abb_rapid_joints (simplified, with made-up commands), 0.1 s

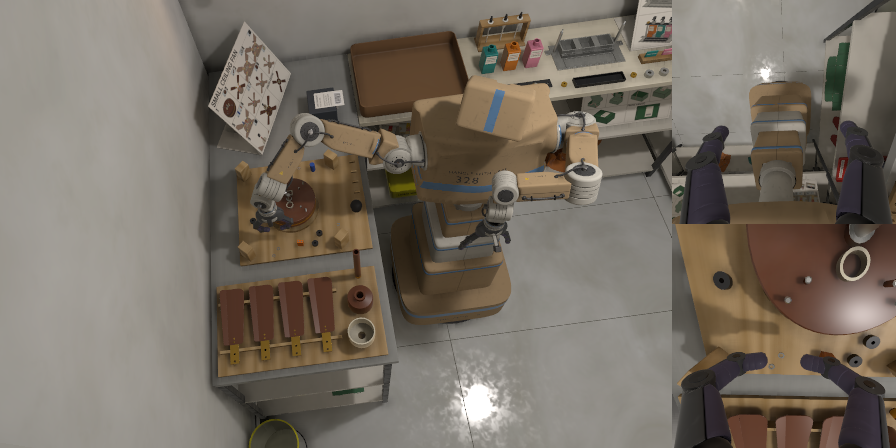R joints 26 122 -67 87 -52 31 -17, 99 -712 84, 0 0 -100, 1 100 0, 34, tips 0 -25 130, 0 25 131. L joints 117 -15 -89 90 -83 24 -73, 282 -38 152, 0 0 -100, 0 -100 0, 126, tips 0 75 146, 0 -74 147. Torso joints 453. Base. Camera 969 -490 1754, -46 -1 -89, 11 99 -7
T_ROB_R: MoveAbsJ [25.7,122.3,-66.7,86.8,-52.1,31.1,-16.7], v10, fine, tool0;
T_ROB_R: g_MoveTo 33.7;
T_ROB_R: Set_thumb [0.0,-25.4,130.4];
T_ROB_R: Set_index [0.0,24.9,130.8];
T_ROB_L: MoveAbsJ [116.8,-15.4,-89.3,89.8,-83.5,23.7,-73.3], v10, fine, tool0;
T_ROB_L: g_MoveTo 126.1;
T_ROB_L: Set_thumb [0.0,74.6,146.0];
T_ROB_L: Set_index [0.0,-74.1,146.5];
Set_torso [453.1];
Set_base [0.0,0.0,0.0];

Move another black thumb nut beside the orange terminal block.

T_ROB_R: MoveAbsJ [25.5,121.9,-66.8,86.1,-51.9,31.3,-17.0], v300, fine, tool0;
T_ROB_R: g_MoveTo 33.9;
T_ROB_R: Set_thumb [0.0,-25.3,130.4];
T_ROB_R: Set_index [0.0,25.1,130.7];
T_ROB_L: MoveAbsJ [116.9,-15.8,-89.5,89.1,-83.5,23.9,-73.5], v300, fine, tool0;
Set_base [0.8,49.7,0.0];
